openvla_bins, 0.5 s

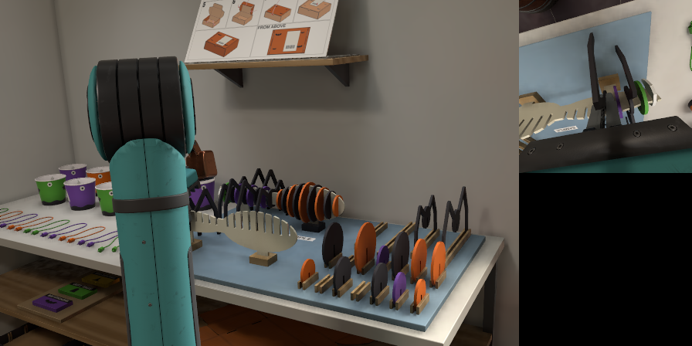R -176 103 1289, 19 88 43, -84 -7 54, 4. Camera 475, -6 -97 -22

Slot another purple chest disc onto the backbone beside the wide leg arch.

128 125 127 128 127 128 45
